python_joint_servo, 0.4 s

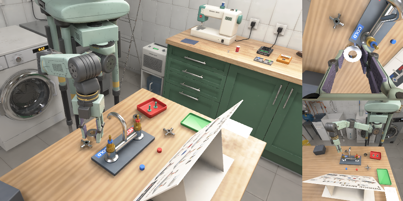R joints 68 109 -76 71 -77 109 -129, 726 -290 140, 1 -1 -100, 68 73 0, 38. Torso joints 599. Base. Camera 1291 -498 681, -65 52 -56, 59 80 6
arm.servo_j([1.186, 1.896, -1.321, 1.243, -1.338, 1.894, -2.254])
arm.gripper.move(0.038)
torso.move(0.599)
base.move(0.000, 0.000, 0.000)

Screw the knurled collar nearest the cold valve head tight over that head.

arm.servo_j([1.051, 1.923, -1.301, 1.154, -1.349, 1.944, -2.655])
arm.gripper.move(0.034)
